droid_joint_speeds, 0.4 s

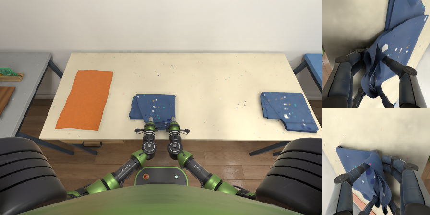R joints -44 -21 93 -87 -42 -81, 426 -70 836, 58 0 -82, -82 0 -58, 27, tips 0 -23 146, 12 21 147, -12 22 147. L joints -45 -20 93 -86 -43 -82, 426 61 837, 57 0 -82, 82 -1 57, 16, tips 0 16 143, 12 -17 145, -12 -17 145. Torso joints 738. Base. Head 0 63. Camera 95 0 1724, 45 0 -89, 0 -100 0

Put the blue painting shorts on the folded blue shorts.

[-0.26, -0.11, 0.07, 0.02, -0.24, 0.08, 0.79, 0.000, 0.000, 0.000, 0.000, 0.000, 0.000, 0.000, 0.000, 0.000, -0.26, -0.11, 0.07, 0.02, -0.24, 0.08, 0.85, 0.000, 0.006, 0.003, 0.000, -0.004, 0.003, 0.000, -0.004, 0.003, 0.000, 0.000, 0.000, 0.000, 0.00, 0.00]
